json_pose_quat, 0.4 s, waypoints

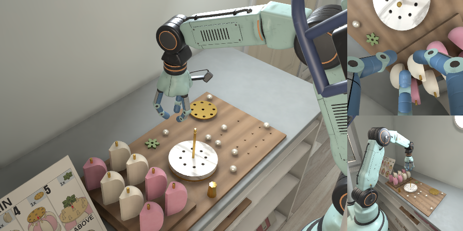R 476 85 239, 0 -1 -100, -39 92 -1, 26, tips 0 -21 146, 18 10 146, -18 10 146. Base. Camera -87 742 970, 50 -58 -65, -75 -67 2
{"arm": {"position": [0.476, 0.085, 0.239], "rotation": [0.003, 0.198, -0.980, 0.004], "gripper": 0.026, "thumb": [0.000, -0.021, 0.146], "index": [0.018, 0.010, 0.146], "middle": [-0.018, 0.010, 0.146]}, "base": [0.000, 0.000, 0.000]}

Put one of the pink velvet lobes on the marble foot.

{"arm": {"position": [0.439, 0.204, 0.176], "rotation": [0.004, 0.248, -0.969, -0.002], "thumb": [0.000, -0.022, 0.147], "index": [0.018, 0.011, 0.146], "middle": [-0.018, 0.010, 0.147]}}
